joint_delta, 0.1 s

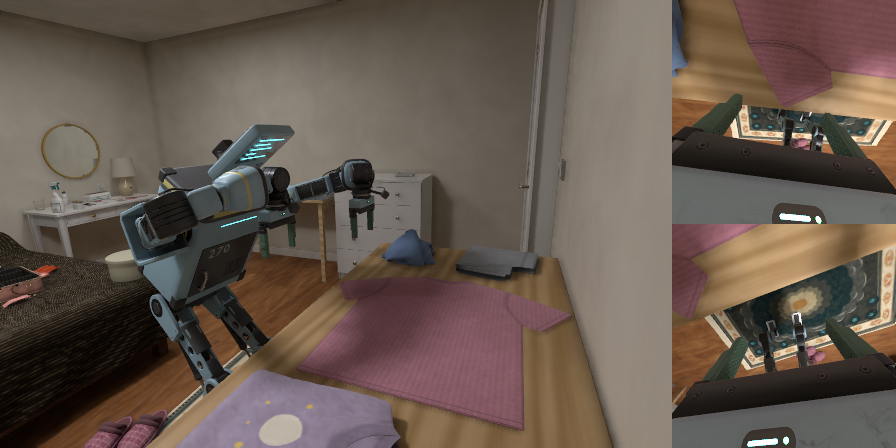R joints 141 28 -85 111 -69 97 -96, 424 -83 1007, 0 0 -100, 0 -100 0, 110. L joints 139 46 -91 96 103 -100 52, 529 252 990, 0 0 -100, 0 -100 0, 110. Torso joints 333. Base. Camera 1142 -897 1333, -52 82 -24, 85 52 -4

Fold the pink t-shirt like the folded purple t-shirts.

R501499500500500500501500 L500501500501500500500500 B507484511
